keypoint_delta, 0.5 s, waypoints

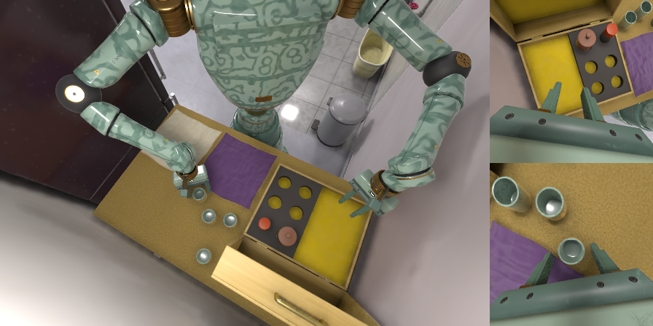R -195 829 224, 8 96 -28, -96 -1 -28, 70. L 290 680 135, -34 91 -22, -54 1 84, 38. Base. Camera 880, -2 93 38, 100 2 0

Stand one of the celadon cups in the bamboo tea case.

R501513496501500502501500501 L500500500 B500500500
